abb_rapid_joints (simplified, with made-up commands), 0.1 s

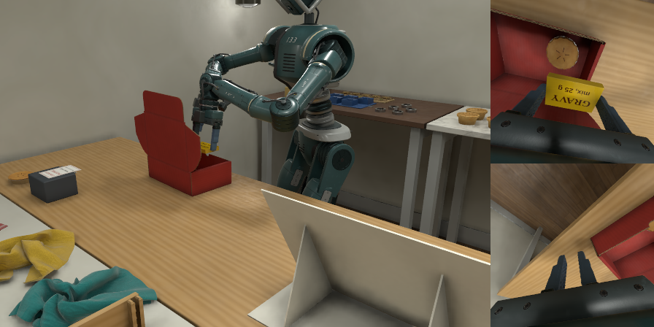R joints 69 39 -86 116 54 -84 77, 443 -123 141, 31 0 -95, 0 100 0, 22. L joints 54 34 -58 103 51 -105 82, 480 175 156, 17 11 -98, -46 89 2, 88. Torso joints 464. Base. Camera 759 1622 586, -27 -91 -32, -96 28 -1
T_ROB_R: MoveAbsJ [69.4,39.3,-85.8,115.6,54.3,-84.3,76.8], v10, fine, tool0;
T_ROB_R: g_MoveTo 21.5;
T_ROB_L: MoveAbsJ [53.9,34.0,-57.8,103.4,50.7,-104.7,81.7], v10, fine, tool0;
T_ROB_L: g_MoveTo 88.4;
Set_torso [463.7];
Set_base [0.0,0.0,0.0];

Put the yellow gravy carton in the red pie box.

T_ROB_R: MoveAbsJ [69.4,39.4,-85.8,115.6,54.3,-84.2,76.8], v10, fine, tool0;
T_ROB_L: MoveAbsJ [56.7,25.8,-60.0,92.4,47.6,-101.8,79.2], v500, fine, tool0;
T_ROB_L: g_MoveTo 84.8;
Set_base [0.1,-0.1,0.0];
